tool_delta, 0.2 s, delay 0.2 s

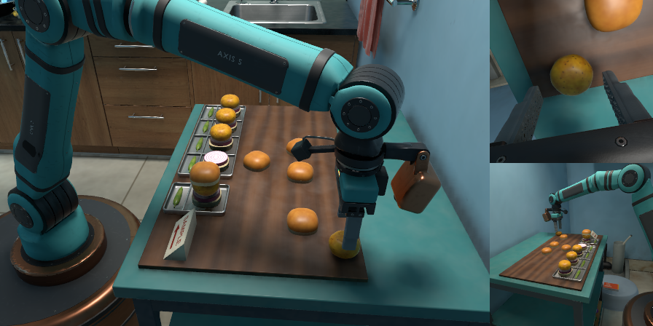R 162 450 494, 0 100 1, 10 -1 99, 66. Base. Camera 518, -1 55 84, 100 1 0

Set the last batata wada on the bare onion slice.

R498498503500500500500 B500500500
